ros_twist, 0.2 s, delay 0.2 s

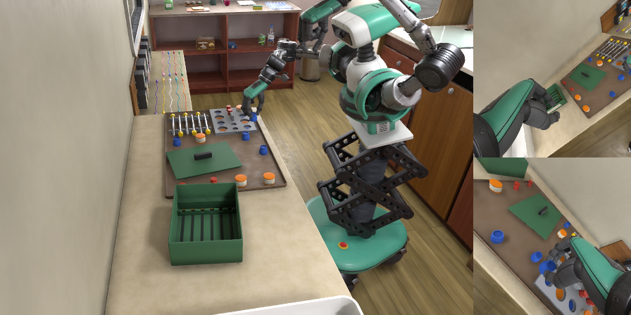R 519 -4 108, 0 0 -100, 92 39 0, 19, tips 15 30 124, 24 63 125, 7 64 125, -9 40 60, -21 40 54. L 399 350 483, 0 0 -100, -100 0 0, 5, tips 15 -32 124, 16 -60 125, 6 -44 75, -10 -40 66, -21 -39 60. Base. Camera 654 1378 779, -4 -84 -54, -100 5 0

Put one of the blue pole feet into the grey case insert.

right_twist: {linear: {x: 0.019, y: -0.055, z: -0.112}, angular: {x: 0.00, y: 0.00, z: 0.12}}
right_gripper: {position: 0.005}
right_thumb: {thumb_x: 0.000, thumb_y: 0.000, thumb_z: 0.000}
right_index: {index_x: 0.000, index_y: 0.000, index_z: 0.000}
right_middle: {middle_x: 0.000, middle_y: 0.000, middle_z: 0.000}
right_ring: {ring_x: -0.002, ring_y: 0.004, ring_z: -0.005}
right_little: {little_x: -0.001, little_y: 0.004, little_z: -0.005}
left_twist: {linear: {x: 0.000, y: 0.000, z: 0.000}, angular: {x: 0.00, y: 0.00, z: 0.00}}
left_gripper: {position: 0.005}
left_thumb: {thumb_x: 0.000, thumb_y: 0.000, thumb_z: 0.000}
left_index: {index_x: 0.000, index_y: 0.000, index_z: 0.000}
left_middle: {middle_x: 0.000, middle_y: 0.000, middle_z: 0.000}
left_ring: {ring_x: 0.000, ring_y: 0.000, ring_z: 0.000}
left_little: {little_x: 0.000, little_y: 0.000, little_z: 0.000}
cmd_vel: {linear: {x: 0.000, y: 0.000}, angular: {z: 0.00}}
